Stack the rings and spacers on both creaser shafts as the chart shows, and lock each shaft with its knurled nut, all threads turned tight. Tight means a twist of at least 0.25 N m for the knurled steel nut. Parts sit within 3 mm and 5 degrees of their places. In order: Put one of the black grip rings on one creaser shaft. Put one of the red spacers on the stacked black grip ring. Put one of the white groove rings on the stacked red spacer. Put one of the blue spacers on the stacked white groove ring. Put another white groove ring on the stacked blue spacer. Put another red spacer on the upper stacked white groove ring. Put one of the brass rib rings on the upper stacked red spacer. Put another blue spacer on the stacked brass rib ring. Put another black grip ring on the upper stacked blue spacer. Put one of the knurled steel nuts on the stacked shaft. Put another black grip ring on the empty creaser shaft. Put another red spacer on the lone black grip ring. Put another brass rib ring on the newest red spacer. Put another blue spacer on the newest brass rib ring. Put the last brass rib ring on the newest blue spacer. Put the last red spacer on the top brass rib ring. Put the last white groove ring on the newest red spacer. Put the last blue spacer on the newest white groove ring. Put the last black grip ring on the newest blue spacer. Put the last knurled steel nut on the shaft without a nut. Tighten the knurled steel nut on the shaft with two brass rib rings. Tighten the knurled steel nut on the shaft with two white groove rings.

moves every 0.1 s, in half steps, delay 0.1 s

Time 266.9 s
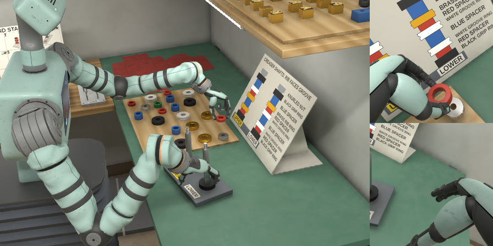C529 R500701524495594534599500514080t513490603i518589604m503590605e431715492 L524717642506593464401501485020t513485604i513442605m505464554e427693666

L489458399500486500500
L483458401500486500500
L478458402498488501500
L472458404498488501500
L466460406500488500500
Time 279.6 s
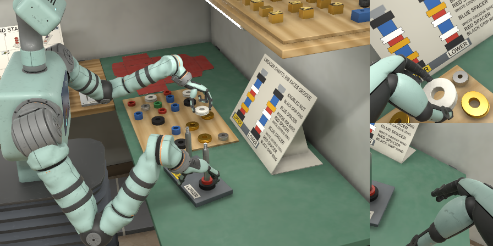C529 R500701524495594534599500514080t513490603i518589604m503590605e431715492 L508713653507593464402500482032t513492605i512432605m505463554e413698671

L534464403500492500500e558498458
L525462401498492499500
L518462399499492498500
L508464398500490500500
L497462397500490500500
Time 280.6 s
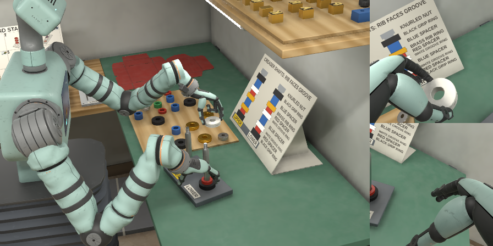C529 R500701523495594534599500514080t513490603i518589604m503590605e431715492 L513695597513593465406500465032t513492605i512432605m505463554e438698642

L452474422500494500500e527478479
L461482445e524476491
L473488466499496502500e518480497
L485492486e511488501
hold
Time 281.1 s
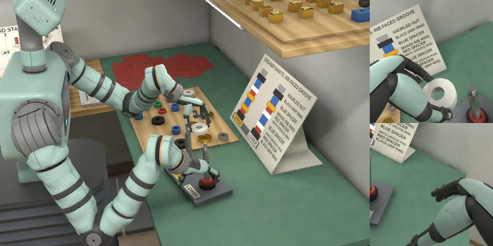C529 R500701523495594534599500514080t513490603i518589604m503590605e431715492 L503689578515593466408500460033t512492605i512432605m505462553e443695634

hold
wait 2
Lt501483498
L497498503
hold
L496498501
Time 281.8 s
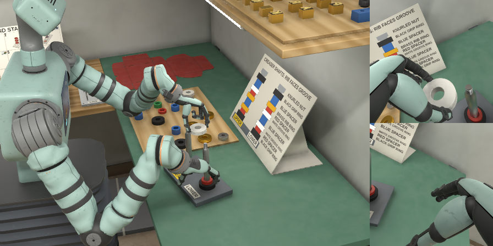C529 R500701523495594534599500514080t513490603i518589604m503590605e431715492 L502689578515593465408500460033t512492605i512432605m505462553e443694635

hold
hold
L504496491
L510496476
L515498460e526470490
L518502449498500499500e535454500
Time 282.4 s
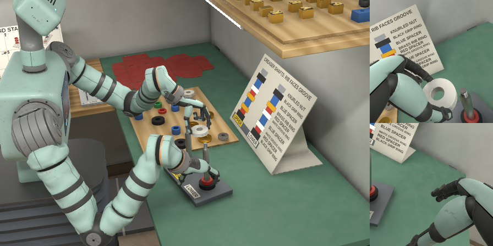C529 R500701523495594534599500514080t513490603i518589604m503590605e431715492 L504689574515593465408500460033t512492605i512432605m505462553e445693633

L516512462e523470500
L508526479e504494499
L502536491t502482498
L498542499
L497548503
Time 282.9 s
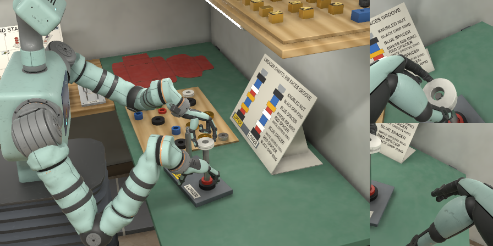C529 R500701523495594534599500514080t513490603i518589604m503590605e431715492 L507697566515592465408500460033t512492605i512432605m505462553e448688632

L499554502
L498566501
L496578501e484518515
L497580503e484516515
L499572502e486514508
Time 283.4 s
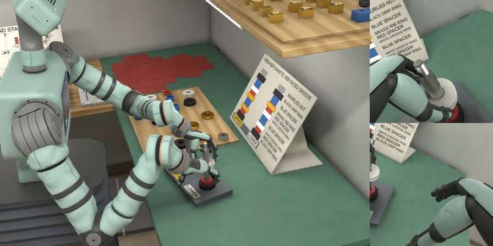C529 R500702523495594534599500514080t513490603i518589604m503590605e431715492 L507716567515592465408500460033t513492605i512432605m505462553e444694636

L498552501
L496530501
L496512501
hold
hold
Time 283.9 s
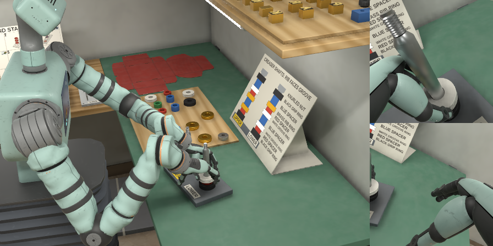C529 R500701523495594534599500514080t513490603i518589604m503590605e431715492 L507727567515592464408500460033t513492605i512432605m505462553e441697637

hold
Lt500491499i501508499
L498498501t500499500i500500501
Lt500501500i500499500
Lt500502500i500499500
L499496502t500502500i500499499
L499492502t500503500i500498500
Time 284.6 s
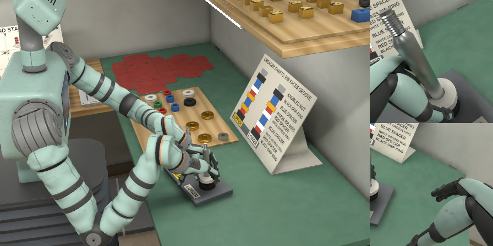C529 R500701523495594534599500514080t513490603i518589604m503590605e431715492 L507727567515592464408500460036t513494605i512430605m505462553e441697637

L498480501t500505500i500494500m500501503
L496462501t500504500m500502506
L497434503t500501500i501496500m500502506
L497410505m500500505e520478498
L495398506m500499504e526472495
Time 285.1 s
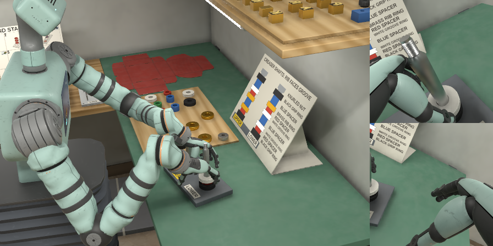C529 R500701523495594534599500514080t513490603i518589604m503590605e431715492 L507719567515592464408500460042t513499605i512424605m505464558e442696637

L494394508e526472488
L489400518m500500502e521476494
L482410532500502500500
L471432558500506500500
L462452582500510500500
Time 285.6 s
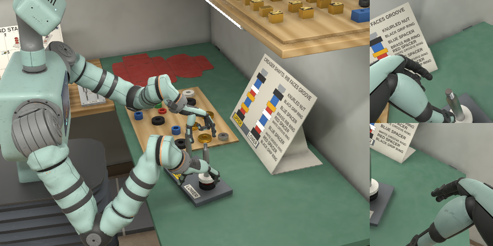C529 R500702523495594534599500514080t513490603i518589604m503590605e431715492 L505692571515592464408500460042t513498605i513423605m505463562e447689636

L457466594501512502500
L455474596502512501500
L456486598502512499500
L456496600501512502500
L461510601501512502500
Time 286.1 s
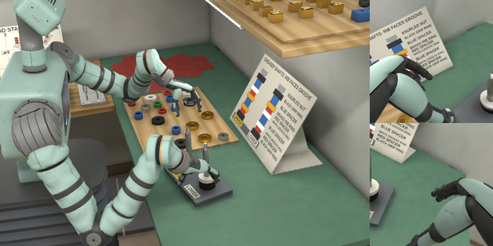C529 R500701524495594534599500514080t513490603i518589604m503590605e431715492 L494683596512592463404500471042t513498605i513423605m505464562e438690656

L467526601502510501500e410530556
L474540595502510501500e404540536
L478552590500512500500e402540522
L484560586500512500500e405538511
L485564584502510499500e415532502
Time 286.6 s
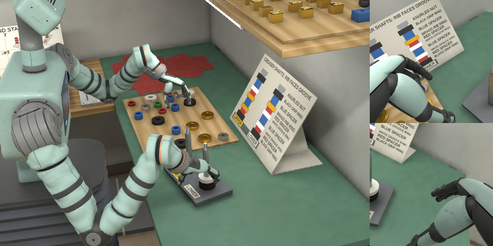C529 R500701524495594534599500514080t513490603i518589604m503590605e431715492 L485692623507592462402500482042t513498605i513423605m505464562e413698670

L486568581502510499500e426526495
L486568581502512499500e438522493
L486566581502512499500e448514494
L488566579502510499500e458510493
L489570568504510499500e469510488
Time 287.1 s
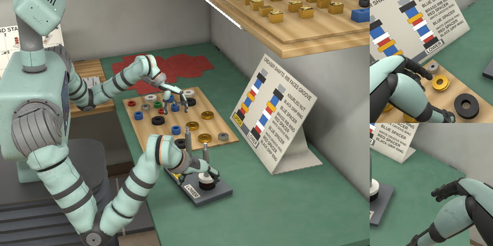C529 R500701524495594534599500514080t513490603i518589604m503590605e431715492 L482711647503592461400500493042t513498605i513423605m505464562e393705670

L489570553504508501500e479514485
L492554529502504501500e489512484
L496536509
L500516500
hold
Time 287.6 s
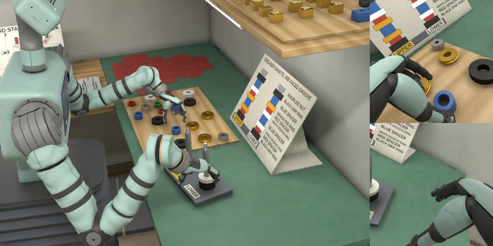C529 R500701524495594534599500514080t513490603i518589604m503590605e431715492 L480728659500593462400500499042t513498605i513423605m505464562e387708666

hold
hold
hold
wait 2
L499494498
hold
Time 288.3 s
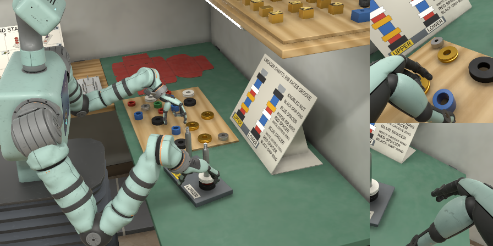C529 R500701524495594534599500514080t513490603i518589604m503590605e431715492 L480728659500593463400500498042t513498605i513423605m505464562e387708666

hold
hold
L499506498t500496500i500505500
L499516496
L497522497i500505500
L498524499t500497500i500505500
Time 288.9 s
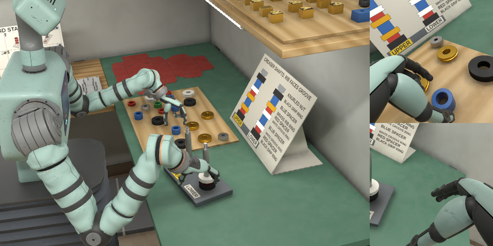C529 R500701524495594534599500514080t513490603i518589604m503590605e431715492 L480730659500593463400500498038t513495605i513427605m505464562e387709665

L498522499t500497500i500505500
L499516498t500497500i500505500
L499508498t500497500i500505500
L498502499t500496500i500505500
Lt500496500i500505500
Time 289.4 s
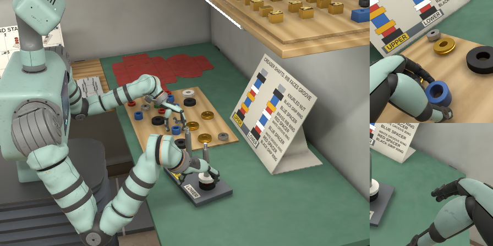C529 R500701524495594534599500514080t513490603i518589604m503590605e431715492 L480736658500593463400500498030t513491605i513434605m505464562e387710663

L498496501t500496500i500505500
Lt500496500i500505500
L499494498t500496500i500505500
Lt500495500i500505500
Lt500499500i500501500
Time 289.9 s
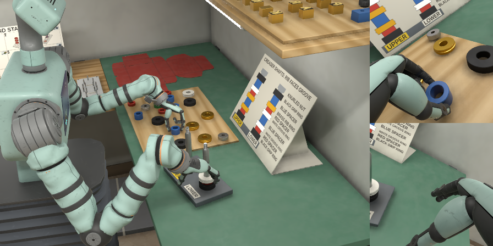C529 R500701524495594534599500514080t513490603i518589604m503590605e431715492 L480736659500593463400500498021t513486605i513441605m505464562e387710663

L498494499t500494499i500506499m500500499
Lt501489498i501511497m500500497
Lt501486497i502514496
L500492500m500500497
L499480498t501485497i502515496m500500497
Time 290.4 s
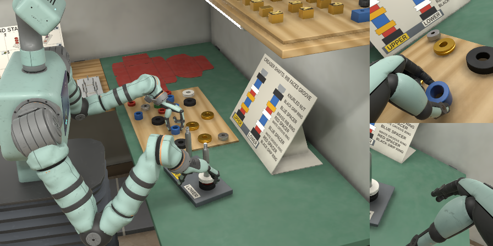C529 R500701524495594534599500514080t513490603i518589604m503590605e431715492 L480735658500593463400500498019t513484604i513442605m505463560e386710663

L501468496e506496507
L508452485m500500497e517494508
L521438471500496500500
L537442449500494500500
L551452433499492498500m500500498
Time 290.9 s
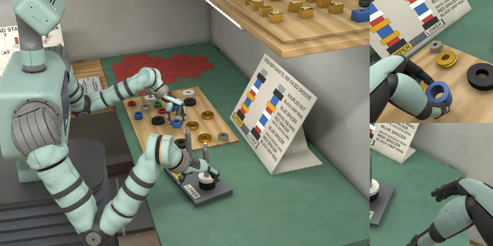C529 R500701524495594534599500514080t513490603i518589604m503590605e431715492 L483726655501593463400500497019t513484604i513443605m505463556e390708665

L557456425499490498500e570504475
L559456422500488500500e574502468
L556456421500488500500m500499499e576496467
L552456422499490498500e575492463
L547456419499490498500e571492458
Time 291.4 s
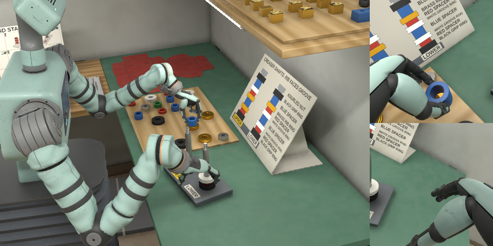C529 R500701524495594534599500514080t513490603i518589604m503590605e431715492 L499714635504593463401500487019t513484604i513443605m505463554e409708659

L542456415500490500500e569490453
L530456412500490500500e562488448
L521454408499490498500e555488444
L510454405499490498500
L500456406500490500500
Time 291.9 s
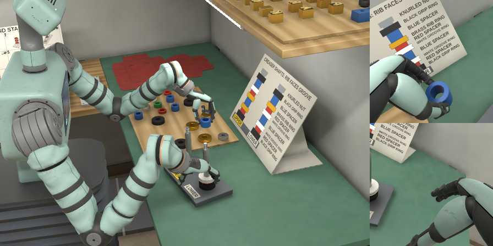C529 R500701524495594534599500514080t513490603i518589604m503590605e431715492 L510702611508593464403500478019t513484604i513443605m505462553e427705646

L489458405499490498500e542480458
L479460406499490498500e544468485
L473462414500490500500e545460491
L469466424498492501500e543458491
L475476445498494501500e534464496
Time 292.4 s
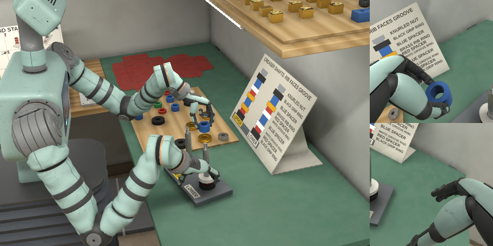C529 R500701523495594534599500514080t513490603i518589604m503590605e431715492 L507692585513593465405501468019t513484604i513443605m505462553e440698636

L484484467498496501500e525474499
L492490486e513484500
Le504494501
hold
L496498501
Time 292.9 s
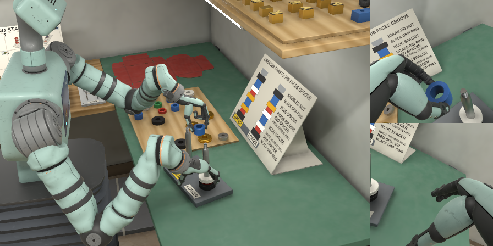C529 R500701523495594534599500514080t513490603i518589604m503590605e431715492 L503688576514593465406501465019t513484604i513443605m505462553e445692635

hold
hold
L497498503
hold
hold
hold
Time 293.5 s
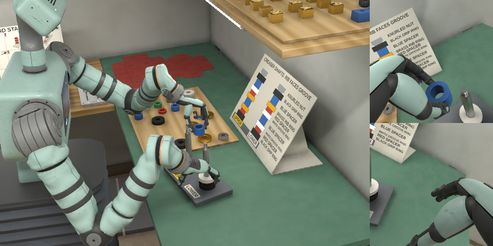C529 R500701523495594534599500514080t513490603i518589604m503590605e431715492 L503689576514593465406500465019t513484604i513443605m505462553e445693635

L503496489
L509496474
L514500463498500499500e518480489
L517508459e518478491
L511524474498500499500
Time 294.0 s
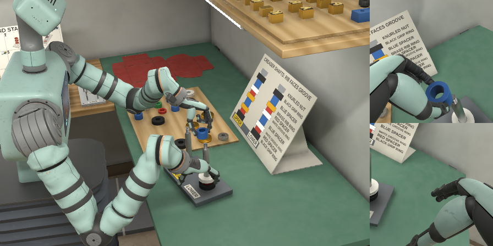C529 R500701523495594534599500514080t513490603i518589604m503590605e431715492 L506689570514592464406500465019t513484604i513443605m505462553e447690633

L503538489
L498544499
L497548503
L497560503
L498572501e480518518
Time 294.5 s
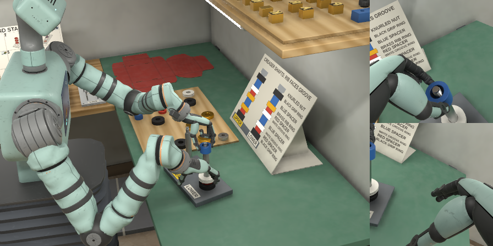C529 R500701523495594534599500514080t513490603i518589604m503590605e431715492 L507702567514592463406500465019t513484604i513443605m505462553e445693633

L498578501e482516516
L497576503e481516512
L497556503e488512508
L496532501
L498514501
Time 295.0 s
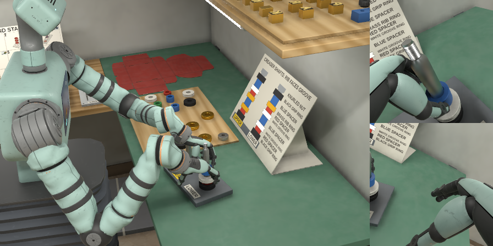C529 R500702523495594534599500514080t513490603i518589604m503590605e431715492 L507721567514592463406500465019t513484604i513443605m505462553e440697637

hold
hold
hold
hold
hold
L499494502
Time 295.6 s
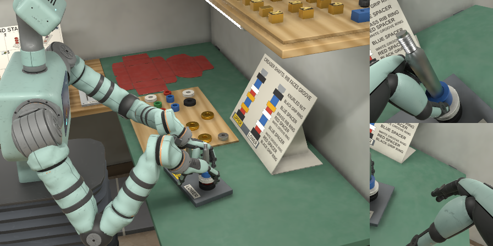C529 R500701523495594534599500514080t513490603i518589604m503590605e431715492 L507722567514592463406500465019t513484604i513443605m505462553e440698637

hold
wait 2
L498498501t500493499i501508498
L498500501t500499500i500500501
Lt500501500i500499500
Lt500501500i500499500
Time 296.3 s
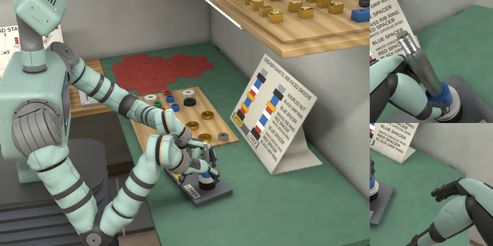C529 R500701523495594534599500514080t513490603i518589604m503590605e431715492 L507723567514592463406500465020t513485605i513442606m505462553e440698637

L498494501t500502500i500498499
L498492501t500503500i500497500
L497480503t500508500i500490500m500501503
L497464503t500512500i500485500m500500505
L497436503t500515500i500483500m500500505
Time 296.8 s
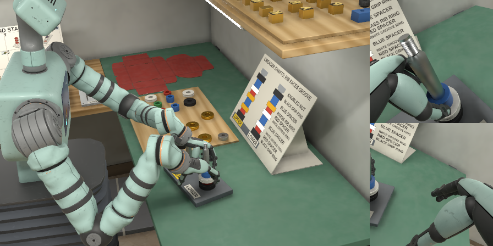C529 R500702523495594534599500514080t513490603i518589604m503590605e431715492 L507721567514592463406500465027t512489605i512437606m505463554e440698637

L495412506t500510500m500500505e523478493
L494400508t500504500m500501504e527472492
L493398512m500500503e526472488
L488416529m500500502e515480502
L481438549
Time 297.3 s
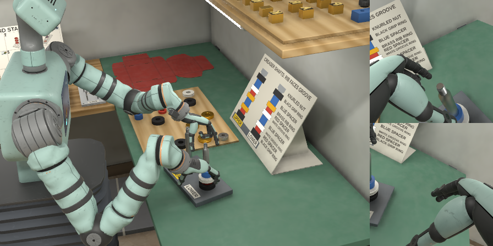C529 R500701523495594534599500514080t513490603i518589604m503590605e431715492 L507698569514592463406500465048t512502605i512420606m505464561e445692635

L474464574
L467486595
L465496602
L463498602
L463500602
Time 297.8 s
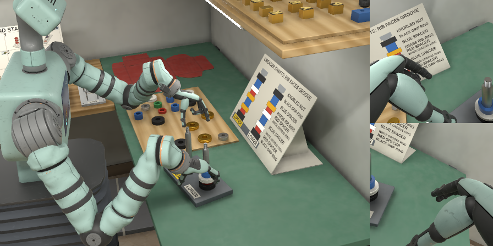C529 R500701523495594534599500514080t513490603i518589604m503590605e431715492 L500689590515592463406501465048t512502605i512420606m505463562e439694649

L463500602
L464498604
L463500602
L465500602502500501500e425498555
L465500602e422500546
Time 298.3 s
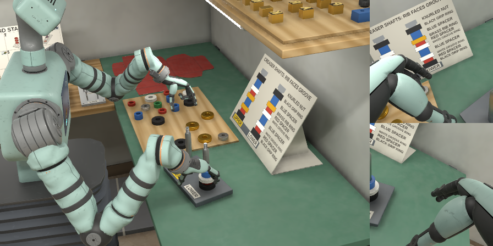C529 R500701524495594534599500514080t513490603i518589604m503590605e431715492 L490689619515592463406501465048t512502605i512420606m505463562e420694670

L465504600e420500538
L465506600e419502530
L465508600e423502521
L465512600e426504511
L464516598e434506503
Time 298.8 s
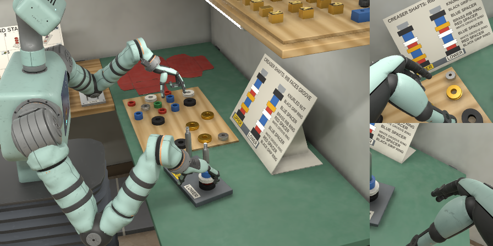C529 R500701524495594534599500514080t513490603i518589604m503590605e431715492 L481691647514592463406501465048t512502605i512420606m505463562e398695680

L466518596e443508498
L466522596e450508494
L466526596502500501500e458508492
L466528596e468506491
L466530596e475506493
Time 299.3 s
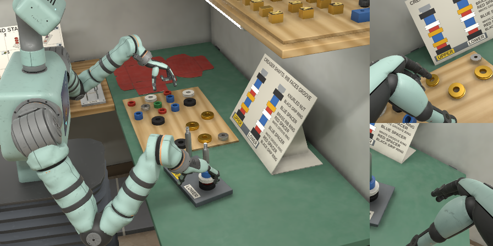C529 R500701524495594534599500514080t513490603i518589604m503590605e432715492 L471697675514592464406501465048t512502605i512420606m505463562e381697679

L466534591e483506492
L468536591e490504495
L466538591e498502499
L466540591e504500501
L468542591e512496505
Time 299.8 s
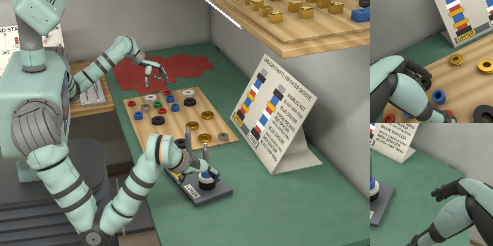C529 R500701524495594534599500514080t513490603i518589604m503590605e431715492 L462706702514592464406501465048t512502605i512420606m505463562e376698678

L468542589e517492509
L468540589e523486514
L470540588e530480518
L474546574503500503500e534482517
L481550556
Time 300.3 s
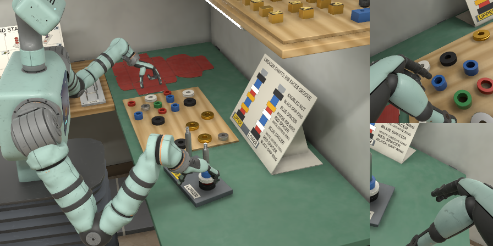C529 R500701524495594534599500514080t513490603i518589604m503590605e431715492 L453718728514592464406501465048t512502605i512420606m505463562e381694681

L490544530
L496534509
L499518498
hold
hold
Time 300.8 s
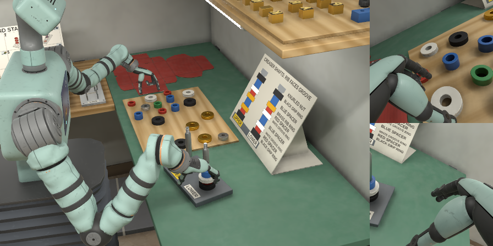C529 R500701524495594534599500514080t513490603i518589604m503590605e431715492 L450729736513593465406500465048t512502605i512420606m505463562e386693682

hold
L499496498
hold
L499496496
hold
L499496496
hold
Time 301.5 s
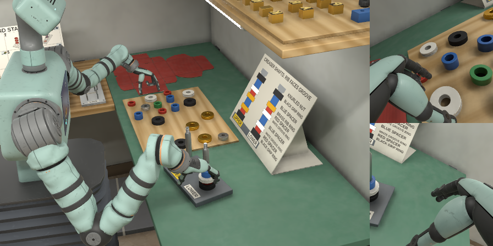C529 R500701524495594534599500514080t513490603i518589604m503590605e431715492 L450729736513593465406500465048t512502605i512420606m505463562e386693682

L499496498
L499498498t500499500i500501500
L499508496t500496500i500503500
L499518496
L499524496i500503500
L499524496t500497500i500503500
L499516498i500503500
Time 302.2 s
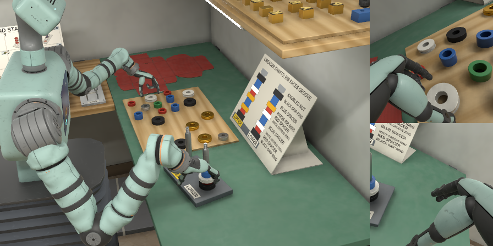C529 R500701524495594534599500514080t513490603i518589604m503590605e431715492 L450734735513593465406500466042t513498605i513423606m505463562e387694681

L499508498t500497500i500503500
Li500503500
Lt500498500i500503500
Lt500498500i500503500
Lt500498500i500503500
Lt500497500i500503500
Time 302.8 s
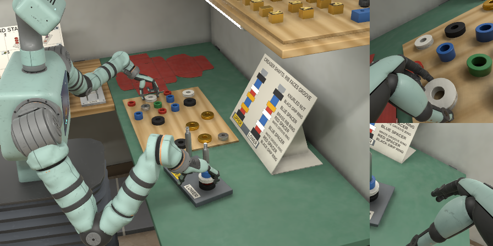C529 R500701524495594534599500514080t513490603i518589604m503590605e431715492 L450737735513593465406500465035t512494605i513430606m505463562e388695681

Li500503500
Lt500502500i500504500
Lt500496500i500505500
Lt501489499i501510499m500500497
Lt501482498i501514498
L498494499
L498482499t501482498i502518497m500500497
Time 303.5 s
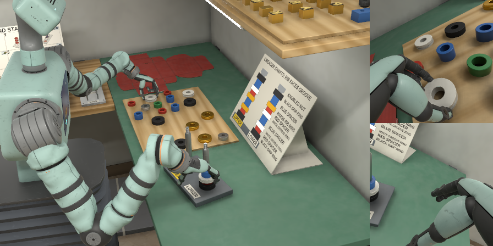C529 R500701524495594534599500514080t513490603i518589604m503590605e431715492 L450737735513593465406500465031t513491605i512432606m505463560e388695681

L499464496
L504446484m500500497
L511436468m500500497
L522446441
L532462418499500498500e479530473
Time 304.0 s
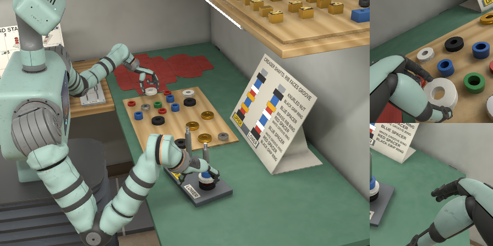C529 R500701524495594534599500514080t513490603i518589604m503590605e431715492 L452725731513593465406500465031t513491605i513433606m505463555e384695681

L538470403m500500498e487534469
L542474400e492528471
L542474400e495522476
L541474398e502518479
L539474399e509516481
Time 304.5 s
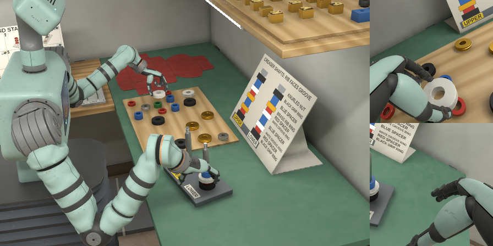C529 R500701524495594534599500514080t513490603i518589604m503590605e431715492 L464718704513593466406500465031t513491605i513433606m505463553e380702674

L542474400e516514483
L542474400e521514486
L542472400e528512488
L542472400e536510487
L542472400e542508486
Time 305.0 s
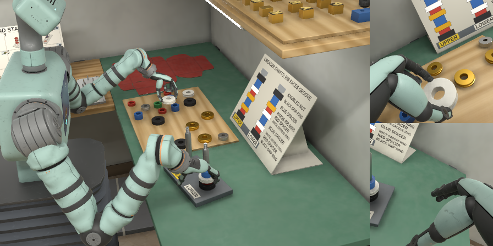C529 R500701524495594534599500514080t513490603i518589604m503590605e431715492 L475712677513593466406500465031t513491605i513433606m505463553e384706669

L540474401e548506486
L540474401e554506484
L540474401e561504480
L540472401e565502475
L540472401e570500469
